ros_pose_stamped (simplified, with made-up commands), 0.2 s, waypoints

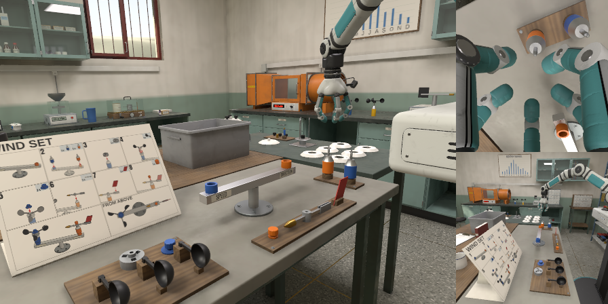R 631 -377 239, 2 -7 -100, -29 95 -7, 49, tips 0 -38 145, 28 -9 143, 17 24 143, -17 24 143, -28 -9 143. Base. Camera -9 617 380, 77 -60 -22, -62 -78 -3
pose: {position: {x: 0.6311, y: -0.3766, z: 0.2394}, orientation: {x: -0.147, y: 0.988, z: -0.037, w: 0.004}}
gripper: {position: 0.0485}
thumb: {thumb_x: 0.0000, thumb_y: -0.0381, thumb_z: 0.1445}
index: {index_x: 0.0280, index_y: -0.0090, index_z: 0.1429}
middle: {middle_x: 0.0173, middle_y: 0.0237, middle_z: 0.1430}
ring: {ring_x: -0.0174, ring_y: 0.0237, ring_z: 0.1430}
little: {little_x: -0.0280, little_y: -0.0091, little_z: 0.1429}
base: {forward: 0.0000, left: 0.0000, turn_left: 0.000}

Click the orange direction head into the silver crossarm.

pose: {position: {x: 0.6412, y: -0.4019, z: 0.1904}, orientation: {x: -0.094, y: 0.996, z: 0.000, w: 0.001}}
gripper: {position: 0.0697}
thumb: {thumb_x: 0.0000, thumb_y: -0.0440, thumb_z: 0.1469}
index: {index_x: 0.0402, index_y: -0.0131, index_z: 0.1467}
middle: {middle_x: 0.0253, middle_y: 0.0355, middle_z: 0.1467}
ring: {ring_x: -0.0253, ring_y: 0.0354, ring_z: 0.1467}
little: {little_x: -0.0402, little_y: -0.0131, little_z: 0.1467}
base: {forward: 0.0000, left: -0.0001, turn_left: 0.000}
